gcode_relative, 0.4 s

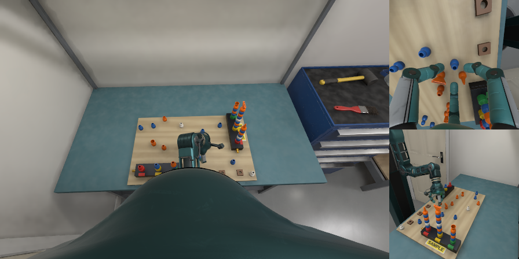R 412 -44 79, 0 0 -100, -72 69 0, 46, tips 0 -31 152, 27 15 152, -27 16 152. Base. Camera 98 -4 839, 51 -3 -86, -5 -100 0

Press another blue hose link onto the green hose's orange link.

G91 G1 X-0.2 Y0.0 Z-8.9 A0.0 B0.0 C0.0 S45.7
